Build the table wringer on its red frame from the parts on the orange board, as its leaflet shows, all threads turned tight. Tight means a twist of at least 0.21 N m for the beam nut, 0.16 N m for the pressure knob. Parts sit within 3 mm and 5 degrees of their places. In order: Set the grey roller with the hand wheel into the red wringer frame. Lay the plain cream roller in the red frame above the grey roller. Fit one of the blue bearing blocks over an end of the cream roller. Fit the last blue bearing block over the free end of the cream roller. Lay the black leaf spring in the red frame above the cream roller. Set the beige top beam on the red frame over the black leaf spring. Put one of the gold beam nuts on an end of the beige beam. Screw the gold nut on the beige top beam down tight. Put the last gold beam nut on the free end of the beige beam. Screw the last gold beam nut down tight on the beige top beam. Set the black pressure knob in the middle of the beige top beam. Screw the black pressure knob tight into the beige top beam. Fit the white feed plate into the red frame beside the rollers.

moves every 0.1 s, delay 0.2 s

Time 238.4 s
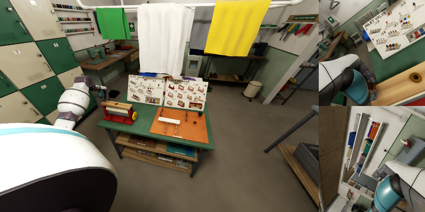C539 R661587208524485596597497475119t521486652i530630654m506630655e532632104 L377643447497600499469498405018t522459652i530420654m505422654e377615316 E537539

L500497500500546498500t501488497i500508498m501504499
L501498500499539499500t501497499i500502499m500501499
L501497499499526499500t501500500i500499500m500499500
L501495499500507499500t500499499i500498500
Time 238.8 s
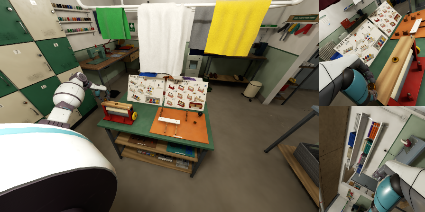C539 R661587208524485596597497475119t521486652i530630654m506630655e532632104 L377642447498600500422499438019t521460653i530421654m506422654e376604324 E537539

L500496499500493500500t500499499i500497500m500499500
L500498499500487500500m500499500
L500499500500487500500t500501499i500496500m500497499
L500500501500492500500i500498500m500497499
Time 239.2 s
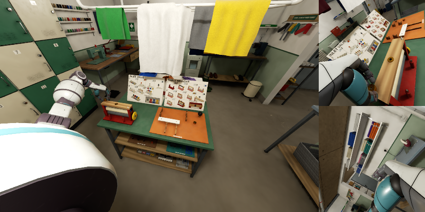C539 R661587208525485596597497475119t521486652i530630654m506630655e532632104 L377641447499600500417499444023t522462653i530419654m505420654e377599329 E537539

Lt500502500i500499500
Lt500503500i500501500
Lt500504501m500499501
L500500499500497500500i500500501
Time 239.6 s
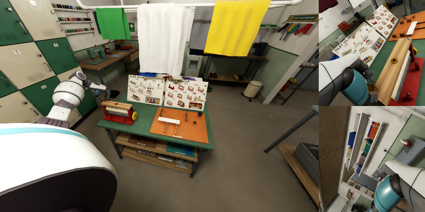C539 R661587208525485596597497475119t521486652i530630654m506630655e532632104 L377641447499600500423499436027t522464652i530417654m505417653e376602326 E537539

L500500500500487500500t500503501i500499501
L500500500500475500500
L500500500500464500500
L500500500501456500500e502530473
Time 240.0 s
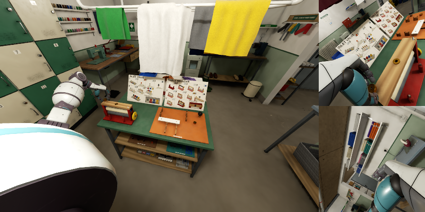C539 R661587208525485596597497475119t521486652i530630654m506630655e532632104 L377641447499600499436499423032t521468653i530416655m505416654e375606322 E537539

L500500501501452501500
L501500501501451501500
L501501501501451501500e516522495
L501501501501450501500
